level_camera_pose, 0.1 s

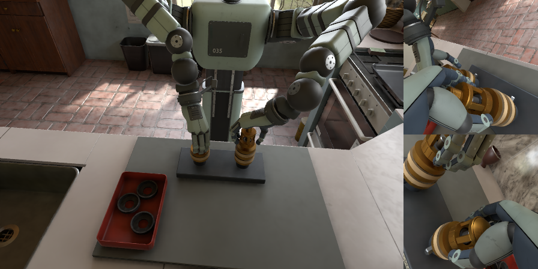R 0 499 495, -1 100 0, 32 1 -95, 44, tips 13 11 105, 18 68 106, 3 68 105, -11 65 102. L 134 471 484, 0 100 0, 94 0 -35, 44, tips 13 -13 104, 18 -69 105, 4 -69 106, -11 -66 102. Base. Camera 610, 1 69 73, 100 -1 0
R500625374499600500532501405044t500500500i500500500m500500500r500500500 L533618371500600500594500465044t500500500i500500500m500500500r500500500 B500500500

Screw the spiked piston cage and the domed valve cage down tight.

R500624374499600500573501431044i499499500r500503500 L533617371500600500599500513044t499501500i500502500r500499500
